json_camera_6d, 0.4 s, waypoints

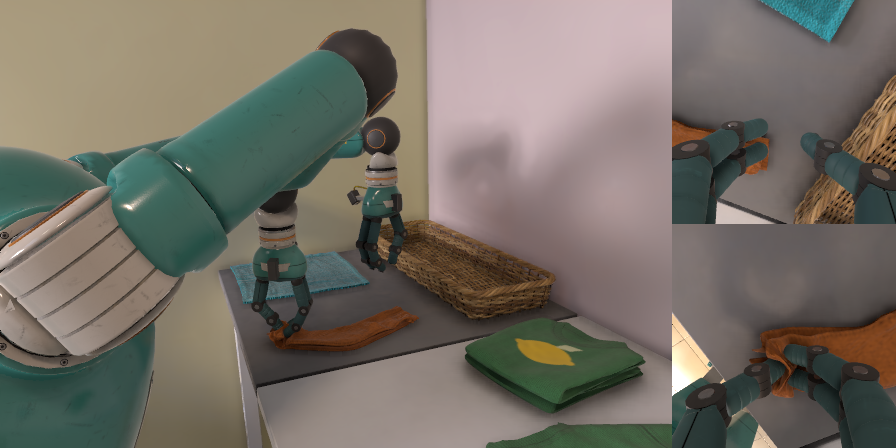R -88 173 868, 4 96 27, 99 0 -15, 0, tips 0 -7 144, 12 7 145, -12 8 145. L 94 69 985, 6 97 25, 73 -21 65, 27, tips 0 23 146, 12 -22 147, -12 -21 147. Base. Camera 1181, -6 -97 -24
{"right": {"position": [-0.088, 0.173, 0.868], "rotation": [0.147, -0.269, 0.952, 0.988, 0.003, -0.152], "gripper": 0.000, "thumb": [0.000, -0.007, 0.144], "index": [0.012, 0.007, 0.145], "middle": [-0.012, 0.008, 0.145]}, "left": {"position": [0.094, 0.069, 0.985], "rotation": [-0.684, -0.143, 0.715, 0.727, -0.210, 0.654], "gripper": 0.027, "thumb": [0.000, 0.023, 0.146], "index": [0.012, -0.022, 0.147], "middle": [-0.012, -0.021, 0.147]}, "base": [0.000, 0.000, 0.000]}

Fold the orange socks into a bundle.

{"right": {"position": [-0.042, 0.139, 0.861], "rotation": [-0.204, -0.331, 0.921, 0.978, -0.029, 0.206], "gripper": 0.000, "thumb": [0.000, 0.011, 0.133], "index": [0.012, -0.006, 0.139], "middle": [-0.012, -0.007, 0.138]}, "left": {"position": [0.094, 0.069, 0.984], "rotation": [-0.684, -0.143, 0.715, 0.727, -0.210, 0.654], "gripper": 0.028, "thumb": [0.000, 0.023, 0.146], "index": [0.012, -0.022, 0.147], "middle": [-0.012, -0.022, 0.147]}, "base": [0.000, 0.000, 0.000]}
